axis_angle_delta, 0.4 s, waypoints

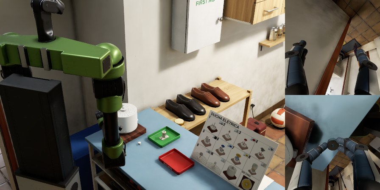R 435 -27 919, -2 2 -100, -100 -6 2, 22, tips 0 -20 145, 12 18 146, -12 19 147. L 532 686 1112, 33 34 -88, -94 6 -33, 126, tips 0 75 145, 12 -74 147, -12 -74 147. Base. Camera -994 -765 2129, 82 30 -49, 34 -94 -2

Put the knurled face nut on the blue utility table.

right position: -0.5 0.1 -4.0; rotation: 0.99 -0.11 0.00 0.4; gripper: 0.7; thumb: 0.0 0.9 -0.3; index: 0.0 -0.7 -0.3; middle: 0.0 -0.9 -0.3
left position: 0.0 0.0 0.0; rotation: 1.00 -0.02 0.02 0.1
base: 0.0 0.0 0.0
